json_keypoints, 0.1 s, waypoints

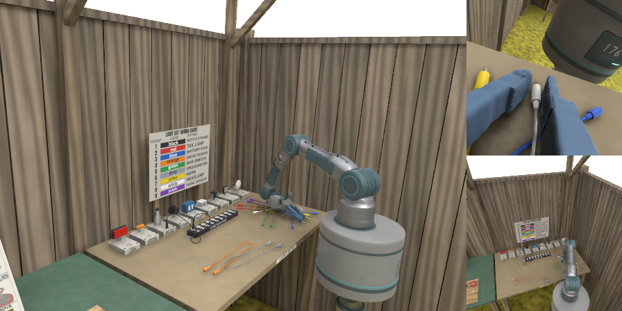R 340 -231 862, -91 22 -35, 18 97 12, 18. Base. Camera -196 1503 1619, 48 -85 -23, -87 -50 5
{"arm": {"points": [449.4, -257.0, 904.7, 336.7, -249.6, 859.8, 343.8, -212.3, 864.6]}, "base": [0.0, 0.0, 0.000]}

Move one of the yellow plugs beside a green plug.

{"arm": {"points": [449.9, -257.4, 904.5, 337.3, -249.7, 859.4, 344.5, -212.4, 864.1]}, "base": [-0.3, -0.8, 0.000]}
